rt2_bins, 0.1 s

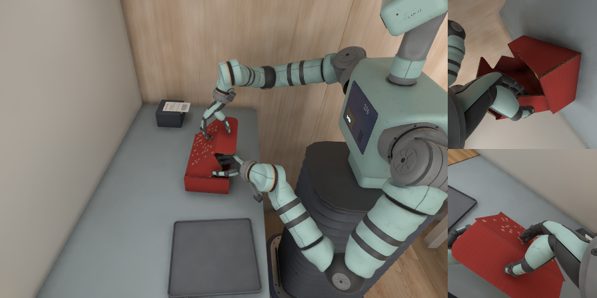R 490 -63 176, -34 27 -90, 93 -2 -36, 60, tips 13 3 104, 18 76 105, 4 76 105. L 490 38 112, 94 -1 -34, 1 100 0, 22, tips 12 -21 104, 18 -55 105, 3 -56 105. Base. Camera 440 638 720, 3 -75 -66, -100 -6 2

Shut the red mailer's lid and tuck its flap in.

0 128 128 128 128 128 128 65 128 128 128 128 128 128 128 128 128 117 133 128 128 128 128 150 128 128 128 128 128 128 128 128 128 128 128 128
